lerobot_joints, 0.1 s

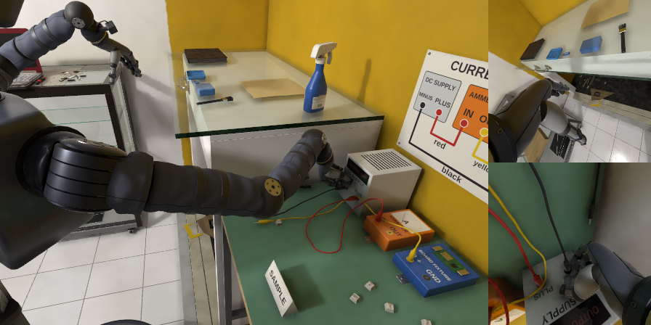R joints 59 41 -43 50 31 -65 -73, 683 -571 54, 18 -87 -46, 51 48 -71, 13, tips 18 27 107, 17 67 108, 7 43 74, -10 40 65, -22 39 59. L joints 100 49 -68 108 74 -97 55, 537 208 339, 0 0 -100, -100 0 0, 96, tips 15 12 123, 21 -106 124, 4 -106 125, -13 -107 122, -28 -104 102. Torso joints 703. Camera -149 -615 599, 76 39 -52, 47 -88 2
{"right_j1.pos": 58.5, "right_j2.pos": 40.9, "right_j3.pos": -42.7, "right_j4.pos": 50.2, "right_j5.pos": 30.6, "right_j6.pos": -65.2, "right_j7.pos": -73.2, "right_grip.pos": 13, "right_thumb_x.pos": 18.3, "right_thumb_y.pos": 27.1, "right_thumb_z.pos": 106.8, "right_index_x.pos": 17.5, "right_index_y.pos": 66.6, "right_index_z.pos": 108.0, "right_middle_x.pos": 6.6, "right_middle_y.pos": 43.5, "right_middle_z.pos": 73.9, "right_ring_x.pos": -9.9, "right_ring_y.pos": 40.2, "right_ring_z.pos": 65.3, "right_little_x.pos": -21.6, "right_little_y.pos": 39.2, "right_little_z.pos": 59.3, "left_j1.pos": 100.3, "left_j2.pos": 48.9, "left_j3.pos": -67.6, "left_j4.pos": 107.7, "left_j5.pos": 74.1, "left_j6.pos": -96.7, "left_j7.pos": 54.5, "left_grip.pos": 100, "left_thumb_x.pos": 15.1, "left_thumb_y.pos": 12.0, "left_thumb_z.pos": 123.1, "left_index_x.pos": 21.1, "left_index_y.pos": -105.7, "left_index_z.pos": 124.2, "left_middle_x.pos": 4.0, "left_middle_y.pos": -106.2, "left_middle_z.pos": 125.3, "left_ring_x.pos": -12.5, "left_ring_y.pos": -106.9, "left_ring_z.pos": 121.5, "left_little_x.pos": -28.1, "left_little_y.pos": -104.4, "left_little_z.pos": 102.2, "t1.pos": 702.6}

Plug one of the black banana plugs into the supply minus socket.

{"right_j1.pos": 59.0, "right_j2.pos": 40.6, "right_j3.pos": -42.6, "right_j4.pos": 48.7, "right_j5.pos": 30.7, "right_j6.pos": -64.6, "right_j7.pos": -73.9, "right_grip.pos": 13, "right_thumb_x.pos": 15.9, "right_thumb_y.pos": 26.5, "right_thumb_z.pos": 105.5, "right_index_x.pos": 17.5, "right_index_y.pos": 64.6, "right_index_z.pos": 108.0, "right_middle_x.pos": 6.6, "right_middle_y.pos": 43.5, "right_middle_z.pos": 74.0, "right_ring_x.pos": -9.9, "right_ring_y.pos": 40.1, "right_ring_z.pos": 67.5, "right_little_x.pos": -21.1, "right_little_y.pos": 39.1, "right_little_z.pos": 58.9, "left_j1.pos": 100.4, "left_j2.pos": 48.6, "left_j3.pos": -67.7, "left_j4.pos": 107.5, "left_j5.pos": 74.0, "left_j6.pos": -96.7, "left_j7.pos": 54.6, "left_grip.pos": 100, "left_thumb_x.pos": 15.1, "left_thumb_y.pos": 12.0, "left_thumb_z.pos": 123.1, "left_index_x.pos": 21.1, "left_index_y.pos": -105.7, "left_index_z.pos": 124.2, "left_middle_x.pos": 4.0, "left_middle_y.pos": -106.2, "left_middle_z.pos": 125.3, "left_ring_x.pos": -12.5, "left_ring_y.pos": -106.9, "left_ring_z.pos": 121.5, "left_little_x.pos": -28.1, "left_little_y.pos": -104.4, "left_little_z.pos": 102.2, "t1.pos": 702.6}
